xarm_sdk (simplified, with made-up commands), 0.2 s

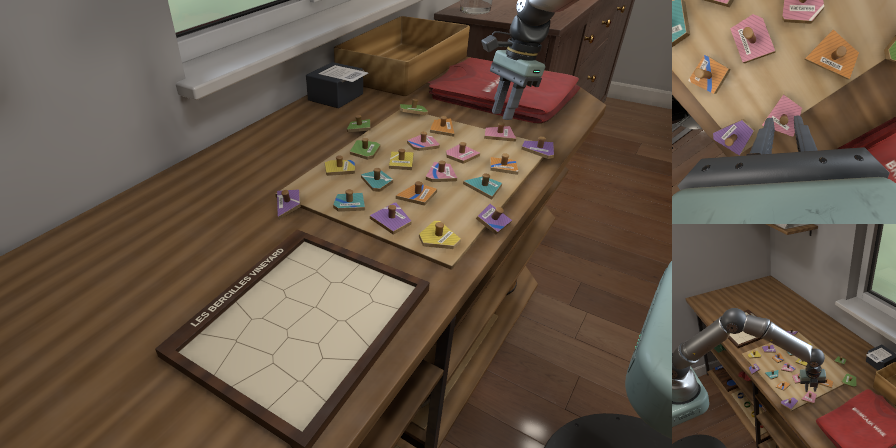R 537 -335 70, 9 17 -98, 87 -49 0, 28. Camera 175 723 555, 51 -62 -60, -79 -61 -4
arm.set_servo_cartesian([536.9, -334.9, 70.1, -179.9, -10.9, 60.7])
arm.set_gripper_position(216)

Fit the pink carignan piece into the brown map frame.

arm.set_servo_cartesian([536.2, -336.1, 61.1, -179.9, -10.9, 60.7])
